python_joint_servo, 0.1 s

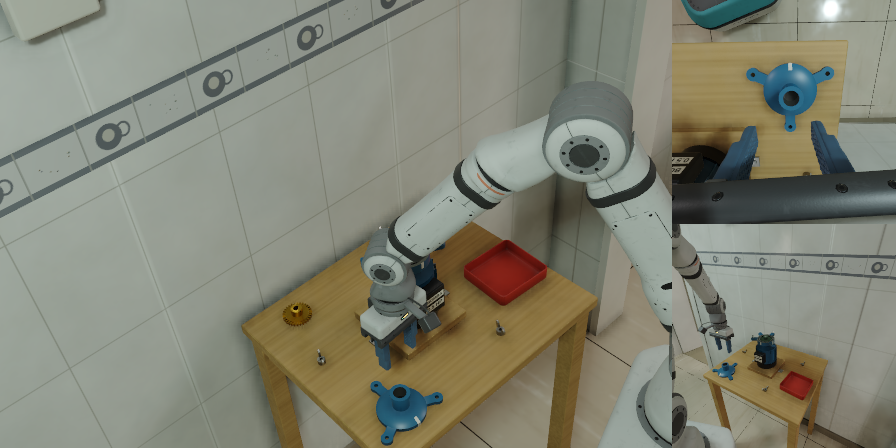R joints -14 25 115 0 40 28, 516 110 150, 1 0 -100, 25 97 0, 52. Torso joints 475. Base. Camera 43 847 1210, 46 -60 -65, -85 -52 -11
arm.servo_j([-0.237, 0.431, 2.012, -0.006, 0.693, 0.495])
arm.gripper.move(0.052)
torso.move(0.475)
base.move(0.000, 0.000, 0.000)

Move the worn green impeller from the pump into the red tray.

arm.servo_j([-0.172, 0.376, 1.958, -0.004, 0.808, 0.510])
